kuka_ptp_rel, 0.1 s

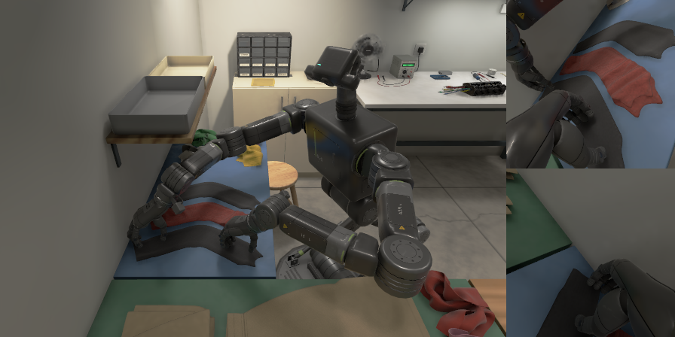R joints 92 -1 -72 46 -137 69 -132, 728 11 831, 2 0 -100, 100 -1 2, 52, tips 15 14 125, 21 80 125, 4 82 125, -12 81 122, -27 83 109. L joints 96 56 -89 117 82 -51 9, 480 131 830, 2 -2 -100, -58 81 -3, 52, tips 15 -13 124, 21 -80 125, 4 -80 125, -12 -81 122, -28 -83 110. Torso joints 172. Base. Camera 702 760 1538, -32 -77 -55, -92 39 0

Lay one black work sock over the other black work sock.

R: PTP_REL {A1 -0.12, A2 -0.79, A3 -0.21, A4 -1.13, A5 -0.10, A6 -0.57, A7 0.00}
R: GRIP(52.7)
L: PTP_REL {A1 -0.50, A2 0.44, A3 -0.11, A4 -0.26, A5 0.06, A6 0.47, A7 -0.85}
L: GRIP(51.8)
